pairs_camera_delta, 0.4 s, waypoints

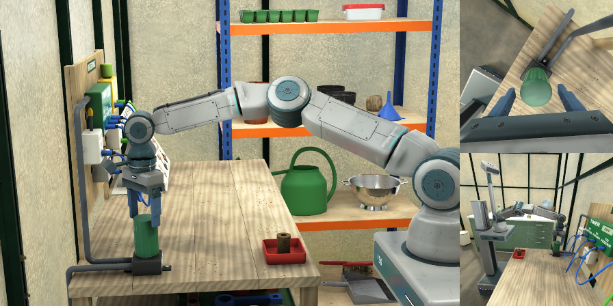R -207 156 1517, 1 97 25, -69 -17 71, 80. Base. Camera 650, -2 -97 -24

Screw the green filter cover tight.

position x=+17 y=-49 z=-18 rotation rx=+1.7 ry=-10.6 rz=+1.0 | base forward=+0 left=+0 turn_left=+0.0
